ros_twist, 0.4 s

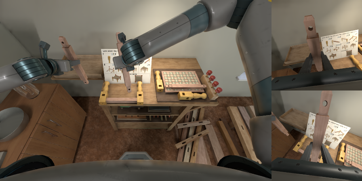R 601 66 369, 60 21 -77, 32 -95 -1, 36. L 629 360 377, 83 -5 -55, -7 -100 -1, 36. Base. Head 0 54. Camera 131 4 793, 58 0 -82, 0 -100 0

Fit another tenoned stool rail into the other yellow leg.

right_twist: {linear: {x: 0.024, y: -0.014, z: -0.047}, angular: {x: 0.76, y: -0.17, z: 0.70}}
right_gripper: {position: 0.001}
left_twist: {linear: {x: -0.039, y: -0.166, z: -0.159}, angular: {x: -0.01, y: -0.02, z: 0.12}}
left_gripper: {position: 0.000}
cmd_vel: {linear: {x: 0.000, y: 0.000}, angular: {z: -0.002}}
head: {pan: 0.00, tilt: 0.00}
